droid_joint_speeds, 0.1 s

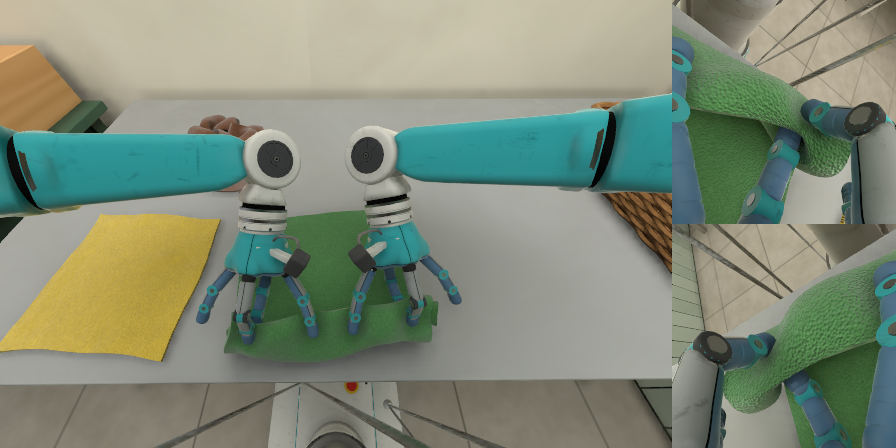R joints 46 10 -76 62 86 -103 46, 242 -96 54, -73 -19 -66, 64 17 -75, 8, tips 0 -16 122, 75 0 122, 0 5 116, -76 0 122. L joints 41 16 -71 70 85 -102 54, 228 106 54, -75 9 -66, -66 7 75, 5, tips 0 24 124, 76 0 122, 0 6 122, -75 0 122. Torso joints 590. Base. Head 0 54. Camera 149 0 394, 58 0 -81, 0 -100 0

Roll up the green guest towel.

[0.08, -0.48, -0.01, -1.21, 0.13, -0.20, -0.64, 1.00, 0.000, 0.000, 0.000, 0.000, 0.000, 0.000, 0.000, 0.000, 0.000, 0.000, 0.000, 0.000, 0.09, -0.36, -0.02, -0.98, 0.18, -0.21, -0.52, 1.00, 0.000, 0.000, 0.000, 0.000, 0.000, 0.000, 0.000, -0.014, 0.007, 0.000, 0.000, 0.000, -0.001, 0.000, 0.000, 0.00, 0.00, 0.00]
